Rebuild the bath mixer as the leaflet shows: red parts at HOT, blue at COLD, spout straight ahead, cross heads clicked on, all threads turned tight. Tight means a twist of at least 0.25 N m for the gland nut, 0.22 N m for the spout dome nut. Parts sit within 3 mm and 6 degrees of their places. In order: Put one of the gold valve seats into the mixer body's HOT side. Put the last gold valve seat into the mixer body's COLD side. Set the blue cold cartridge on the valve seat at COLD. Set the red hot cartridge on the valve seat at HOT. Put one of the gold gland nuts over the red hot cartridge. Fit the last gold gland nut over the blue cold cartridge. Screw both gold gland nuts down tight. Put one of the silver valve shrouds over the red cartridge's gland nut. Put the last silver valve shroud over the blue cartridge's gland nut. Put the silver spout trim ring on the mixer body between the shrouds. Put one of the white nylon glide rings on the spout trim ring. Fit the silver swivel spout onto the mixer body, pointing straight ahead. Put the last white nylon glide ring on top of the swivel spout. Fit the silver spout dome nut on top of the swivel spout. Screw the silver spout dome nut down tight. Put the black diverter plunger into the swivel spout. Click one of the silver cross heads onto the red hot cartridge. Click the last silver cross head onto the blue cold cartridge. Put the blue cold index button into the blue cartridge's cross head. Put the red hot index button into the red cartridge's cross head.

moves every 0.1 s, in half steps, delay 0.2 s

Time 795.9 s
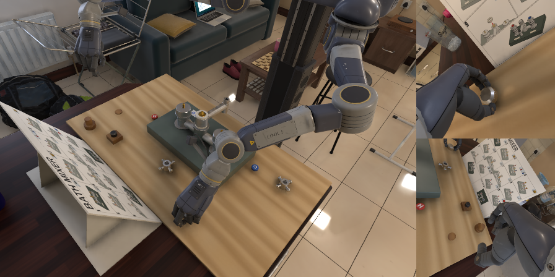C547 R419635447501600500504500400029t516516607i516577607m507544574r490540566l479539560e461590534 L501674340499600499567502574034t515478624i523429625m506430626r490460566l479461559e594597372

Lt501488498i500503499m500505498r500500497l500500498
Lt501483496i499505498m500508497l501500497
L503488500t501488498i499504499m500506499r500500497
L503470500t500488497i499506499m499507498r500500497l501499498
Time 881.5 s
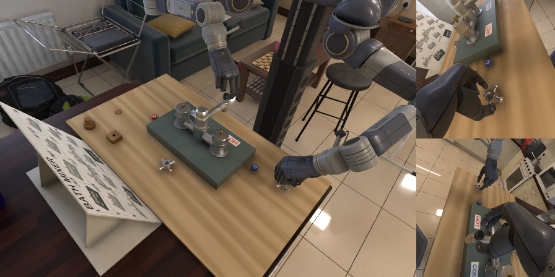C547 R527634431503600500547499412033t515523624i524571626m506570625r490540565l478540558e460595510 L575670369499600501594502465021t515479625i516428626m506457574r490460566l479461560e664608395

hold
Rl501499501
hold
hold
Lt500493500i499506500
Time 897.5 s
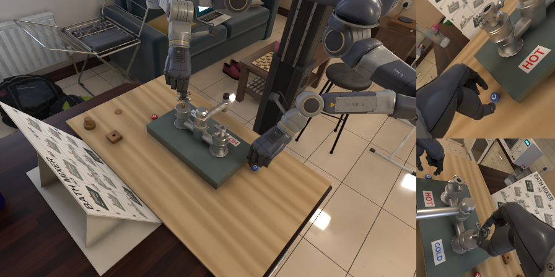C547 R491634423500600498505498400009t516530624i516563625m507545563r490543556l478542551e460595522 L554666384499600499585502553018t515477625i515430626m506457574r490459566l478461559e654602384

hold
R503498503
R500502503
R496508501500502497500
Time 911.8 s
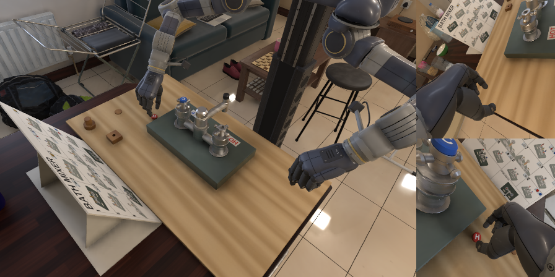C547 R463666438499600498462498408018t515524624i515570626m507543574r490540566l479539560e471619542 L571634345500600500600500504021t515478625i515428626m506457574r490460566l479461560e659599387

hold
R501516504503500500500 L501500501
R500532506
R500534503
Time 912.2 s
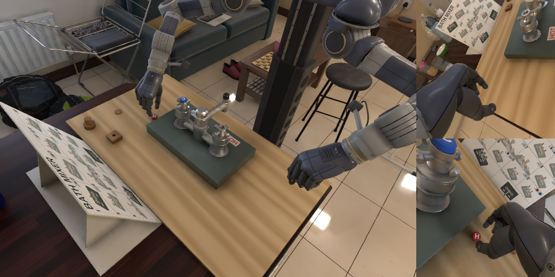C547 R463667438499600498462498408018t515524624i515570626m507543574r490540566l479539560e471619543 L570634345500600499600500504021t515478625i515428626m506457574r490460566l479461560e659599387

R500526503
hold
R503504503
R501500501
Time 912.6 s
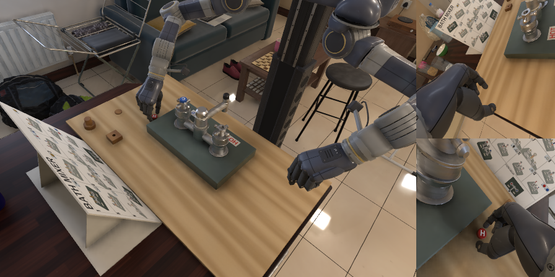C547 R463673439499600499462499408018t515524624i515570626m507543574r490540566l479539560e472622542 L570635345500600500600500504021t515478625i515428626m506457574r490460566l479461560e658599387

hold
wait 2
Rt500505500i500494500
hold
Rt500505500i500494500
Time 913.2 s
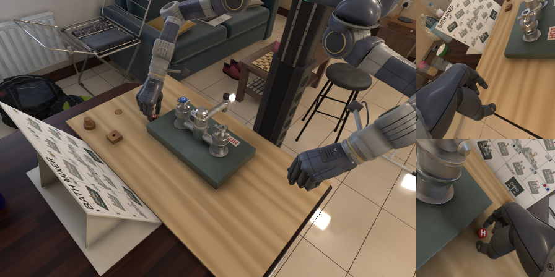C547 R463673438499600499462499408018t515524624i515570626m507543574r490540566l479539560e472622542 L570635345500600500600500504021t515478625i515428626m506457574r490460566l479461560e658599387

Rt500504500i500494500
Rt500499500i500497499
Rt500503499i501494498m500500499
Rt501509498i502491497m500500497r500500497l500500498
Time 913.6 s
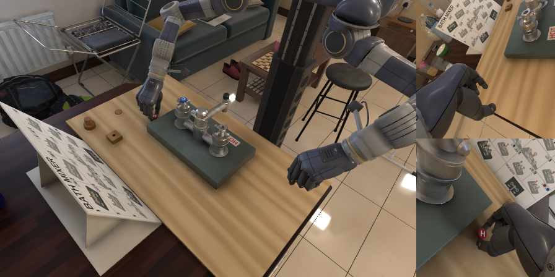C547 R463673438499600499462499408010t515528624i515564626m507543574r490540566l479539560e472622542 L570634345500600500600500504021t515478625i515428626m506457574r490460566l479461560e659599387

Rt501513497i501490497l501500497
R501488501m500500497r500500497
R501466501t501512497i501489497m500500497r500500497l501501497
R500438503m500500497r500500497
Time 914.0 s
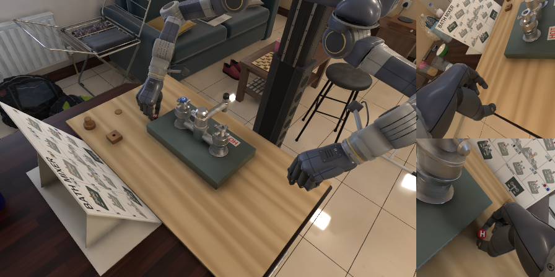C547 R463673439499600499462499408009t515529624i515562625m507544572r490540563l479539557e472622542 L570635345500600500600500504021t515478625i515428626m506457574r490460566l479461560e658599387

R500412503m500500497r500500497l500500498
R501392501m500500497r500500497l500500498e472440490
R504380502e471432489
R519384491m500500497r500501497l500501498e472434474
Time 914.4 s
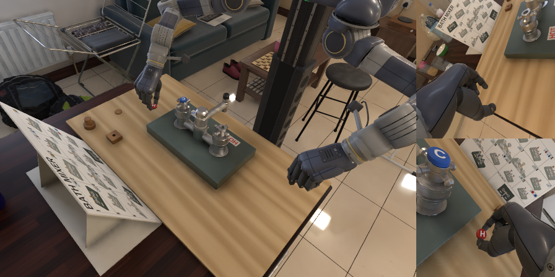C547 R463658439499600499462499408009t515529624i515562625m507544568r490540560l479539554e470617542 L570635345500600500600500504021t515478625i515428626m506457574r490460566l479461560e659599387

R541396474e471440450
R566422454m500500497l500501498e471448426
R587454441e477460405
R598478433m500501498r499501499l500501499e485468390
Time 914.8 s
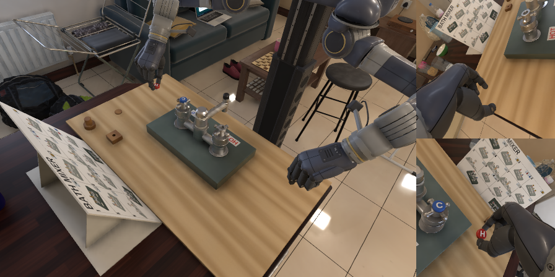C547 R469634434499600499462498408009t515529624i515562625m507544565r490541557l479540552e463603537 L570634345500600499600500504021t515478625i515428626m506457574r490460566l479461560e658599387

R601484430e494472382
R603488432e505472377
R603486432r500502499e518476374
R601488433e532476374
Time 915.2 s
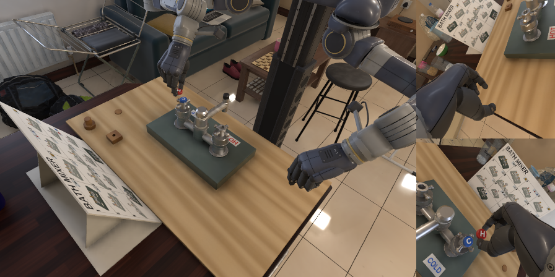C547 R490629419499600499462499408010t515529624i515562625m507545562r490542556l478541551e459595514 L570635345500600500600500504021t515478625i515428626m506457574r490460566l479461560e658599387

R601488433e542480379
R595494436e551486389
R588504442e552490408
R565516458
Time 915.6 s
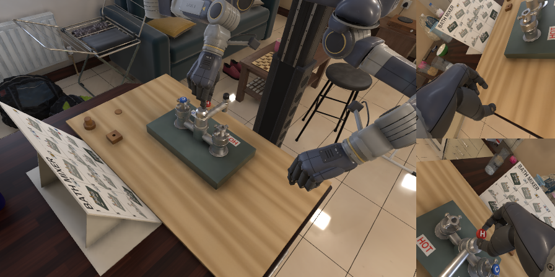C547 R512626403499600499462499408010t515529624i515562625m507545562r490543556l478542551e466589486 L571635345500600499600500504021t515478625i515428626m506457574r490460566l479461560e659599387

R528532483
R504530502
R497514505
R498502504
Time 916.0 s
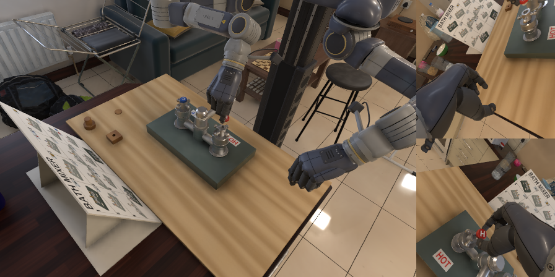C547 R523631395499600499462499408010t515529624i515562625m507545562r490543556l478542551e474589472 L571635345500600500600500505021t515478625i515428626m506457574r490460566l479461560e659599387

hold
hold
R499504501499500499500
R494508500
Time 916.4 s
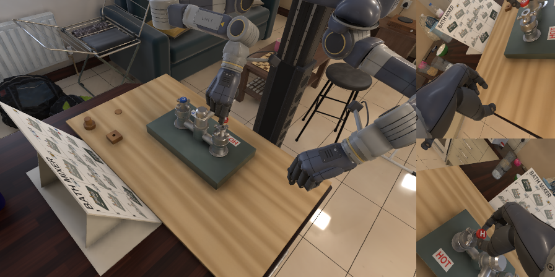C547 R523632395499600499462499408010t515529624i515562625m507545562r490543556l478542551e474590472 L571635345500600500600500504021t515478625i515428626m506457574r490460566l479461560e659599387

R493512501
R496514501497500500500
R500514503
R501514504
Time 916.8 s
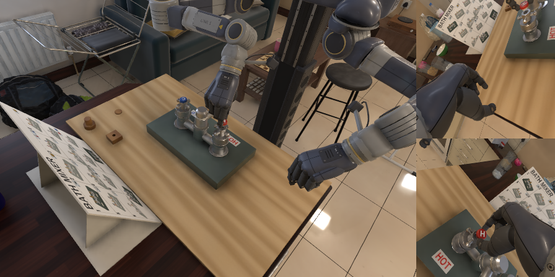C547 R522635395500600498462498408010t515529624i515562625m507545562r490543556l478542551e473592473 L571635345500600500600500504021t515478625i515428626m506457574r490460566l479461560e659599387

R500514503500500500500
R500514503
hold
R500506503
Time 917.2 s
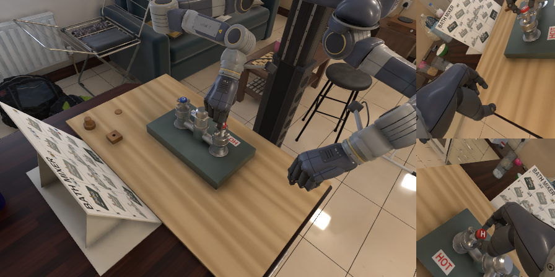C547 R522638395500600498462498408010t514529624i515562625m507545562r490543556l478542551e473594473 L571634345500600500600500504021t515478625i515428626m506457574r490460566l479461560e659599387

hold
hold
Rt501509498i501492498
Rt500503499i500497499
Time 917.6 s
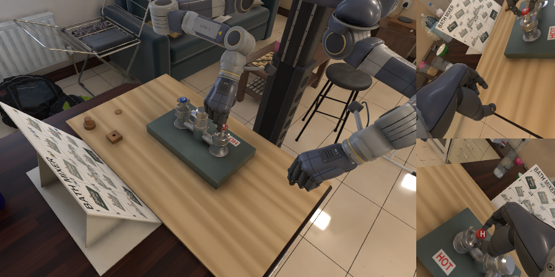C547 R522639395500600498462498408010t515529624i515562625m507545562r490543556l478542551e473595473 L571635345500600500600500504021t515478625i515428626m506457574r490460566l479461560e659599387

Rt500499500i500501500
Rt500498500i500502500
Rt500497500i500503500
Rt500496500i500504500
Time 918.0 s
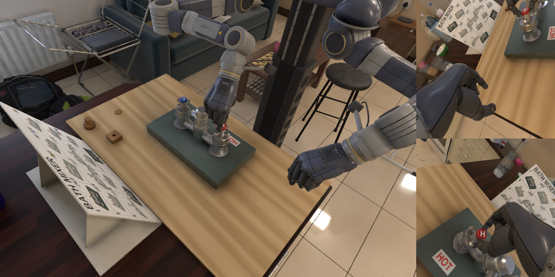C547 R522639395500600498462498408012t514527624i515564626m507545562r490543556l478542551e473595473 L571635345500600500600500504021t515478625i515428626m506457574r490460566l479461560e659599387

Rt501494500i500507500m500499505r500498504l500499504
Rt501496500m499499506l500499503
Rm499501507r500498507l501498506
Rm499500506r500500504l500499503
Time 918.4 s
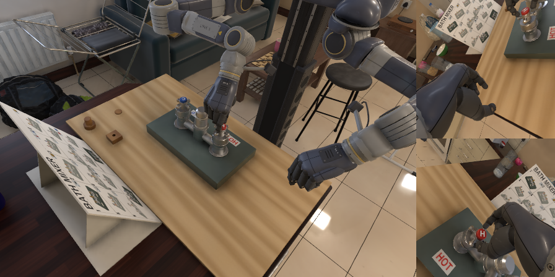C547 R522639395500600498462498408019t515522624i515570626m507544565r490542558l478541553e473595473 L571635345500600500600500504021t515478625i515428626m506457574r490460566l479461560e659599387

Rm500500505r500500504l500500503
R500490503m500499504r500500502l500500502
R500480503m500500502r500500502e499486501
R501476504r500500502e500482497
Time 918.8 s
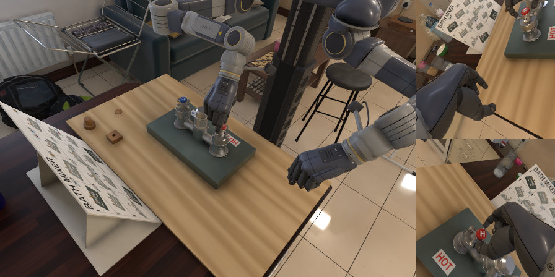C547 R522639395500600498462498408022t515521624i515572626m506544572r490541563l478540557e473595473 L571635345500600500600500504021t515478625i515428626m506457574r490460566l479461560e659599387

R501478504m500500501l501500501
R501484504r500499501
hold
hold
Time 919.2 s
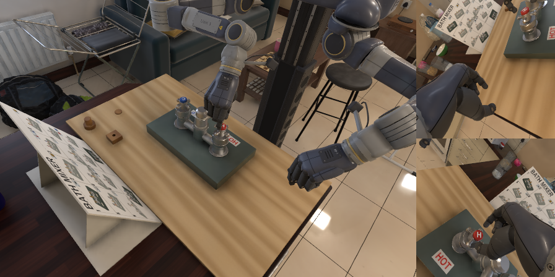C547 R522634395500600498462498408021t515521624i515572626m506543574r490541565l479539559e473592473 L571635345500600500600500504021t515478625i515428626m506457574r490460566l479461560e659599387

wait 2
R498478504500498500500t500496500i500504500
R491458511500496500500t500488500i500513500
R461464535500492500500t500480500i500520500
R430484560500488500500t500482500i500517500e452504584
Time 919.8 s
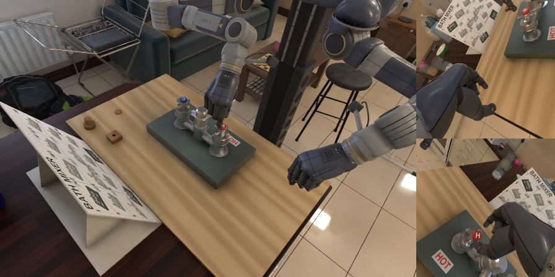C547 R522632395500600498462498407022t515521624i515573626m506543574r490540566l479539559e473591473 L571635345500600500600500504021t515478625i515428626m506457574r490460566l479461560e659599387

R411498577500486500500e446514613
R405506583501486499500e452518629
R405508583501486499500
R406508581500486500500
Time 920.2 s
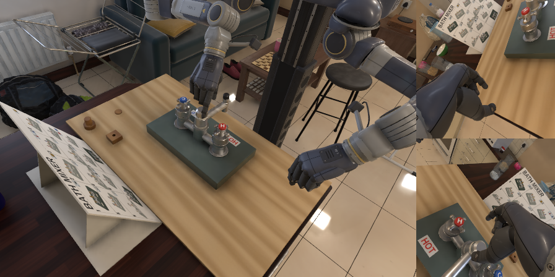C547 R509628406500600498470498405053t515501624i515593626m506543574r490540566l479539559e464591490 L571634345500600500600500504021t515478625i515428626m506457574r490460566l479461560e659599387

R406508581501488501500e494532631
R406508581501488501500e508526622
R405510580503486500500e517526614
R404508581501486499500e526528601
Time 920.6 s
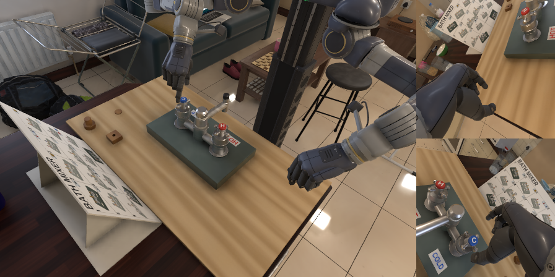C547 R488630424500600498479498402054t515499624i515594626m506543574r490540566l479539559e460598520 L571635345500600500600500504021t515478625i515428626m506457574r490460566l479461560e659599387

R404508581500486500500e531528585
R404508581501486501500e532526571
R406508581501486501500e530522557
R408508580501486501500e525516542
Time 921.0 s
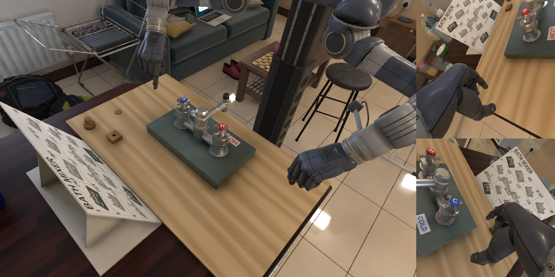C547 R467632442501600499490499401054t515499624i515594626m506543574r490540566l479539559e466604543 L570634345500600500600500504021t515478625i515428626m506457574r490460566l479461560e659599387

R414508575501488501500e518510529
R423508567501488501500e513506521
R441506551501490501500e505502509
R461502535e501500501
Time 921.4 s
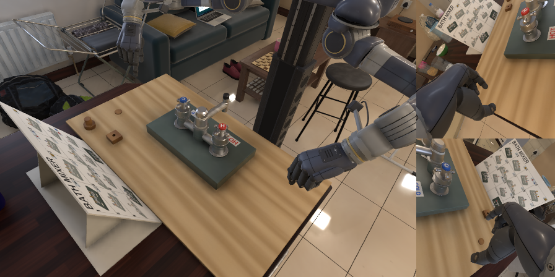C547 R447633459500600499499499400054t515499624i515594626m506543574r490540566l479539559e472608553 L570634345500600500600500504021t515478625i515428626m506457574r490460566l479461560e658599387

R482500519501498501500e500498500
hold
R501500501500500500500
hold
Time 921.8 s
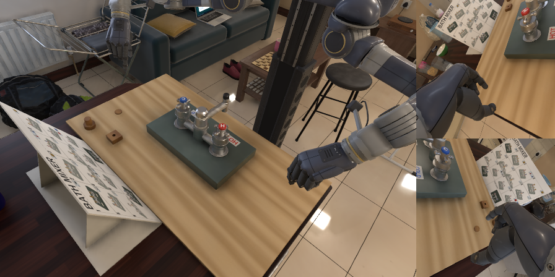C547 R438635467500600499504499400054t515499624i515594626m506543574r490540566l479539559e473608555 L570634345500600499600500504021t515478625i515428626m506457574r490460566l479461560e658599387

hold
hold
hold
hold
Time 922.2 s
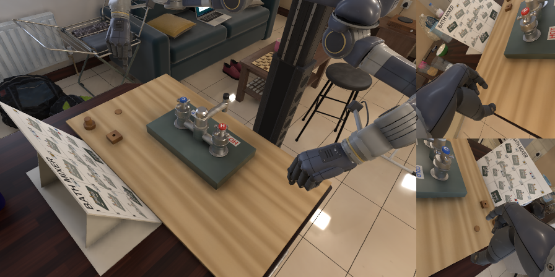C547 R438635467500600499504499400054t515499624i515594626m506543574r490540566l479539559e473608555 L570634345500600500600500504021t515478625i515428626m506457574r490460566l479461560e658599387

hold
hold
R501498501
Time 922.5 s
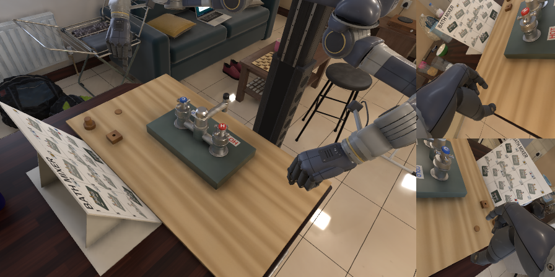C547 R438635467500600499504499400054t515499624i515594626m506543574r490540566l479539559e473608555 L570634345500600500600500504021t515478625i515428626m506457574r490460566l479461560e658599387

done
